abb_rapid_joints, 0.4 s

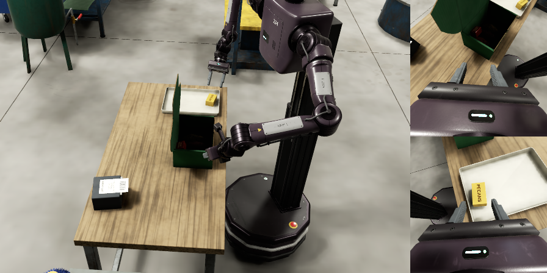R joints -15 91 -69 97 22 29 -139, 221 -384 86, 40 57 -72, 82 -57 0, 59. L joints 27 64 -37 87 -68 20 -163, 463 274 219, 10 -69 -72, -99 -15 0, 55. Torso joints 903. Base. Camera 903 1409 1332, -26 -72 -65, -95 31 3
T_ROB_R: MoveAbsJ [-15.2,90.6,-69.1,97.4,21.8,28.6,-139.1], vmax, fine, tool0;
T_ROB_R: g_MoveTo 58.8;
T_ROB_L: MoveAbsJ [27.1,64.4,-37.1,87.2,-68.3,19.8,-162.6], vmax, fine, tool0;
T_ROB_L: g_MoveTo 55.0;
Set_torso [902.7];
Set_base [0.0,0.0,0.0];

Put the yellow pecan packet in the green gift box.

T_ROB_R: MoveAbsJ [-13.0,85.1,-67.1,95.2,16.1,26.3,-141.8], vmax, fine, tool0;
T_ROB_R: g_MoveTo 55.8;
Set_base [0.0,0.1,0.0];
